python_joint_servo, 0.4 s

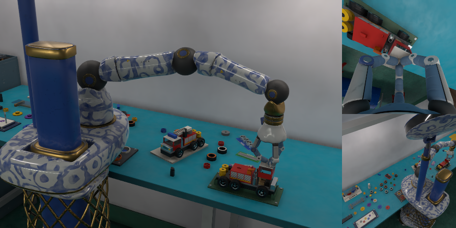R joints 72 74 -53 44 52 77 -11, 71 -644 121, 0 -2 -100, -10 -99 2, 8, tips 0 -11 132, 10 6 133, -10 7 133. Torso joints 586. Base. Camera -1096 -694 757, 87 30 -39, 33 -94 2
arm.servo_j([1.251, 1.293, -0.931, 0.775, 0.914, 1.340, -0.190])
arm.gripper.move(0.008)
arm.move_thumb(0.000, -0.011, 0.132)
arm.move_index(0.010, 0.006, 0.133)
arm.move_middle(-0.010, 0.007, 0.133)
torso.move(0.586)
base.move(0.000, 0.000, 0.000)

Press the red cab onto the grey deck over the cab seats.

arm.servo_j([1.243, 1.308, -0.922, 0.795, 0.918, 1.303, -0.196])
arm.gripper.move(0.000)
arm.move_thumb(0.000, -0.008, 0.131)
arm.move_index(0.004, 0.003, 0.128)
arm.move_middle(-0.004, 0.003, 0.128)
